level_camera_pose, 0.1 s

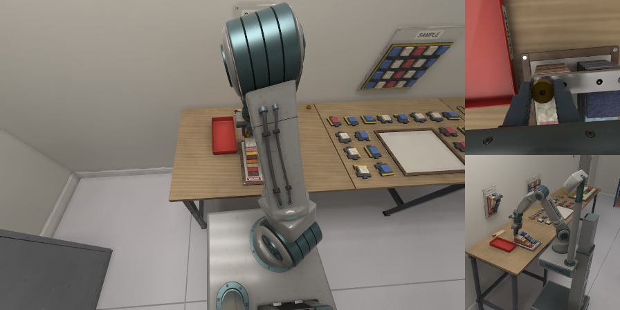R 68 592 523, -1 99 14, 100 0 7, 25. Base. Head -5 56. Camera 695, 0 83 56, 100 0 0
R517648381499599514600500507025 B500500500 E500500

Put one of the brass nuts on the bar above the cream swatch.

R517648381499599514600500507039
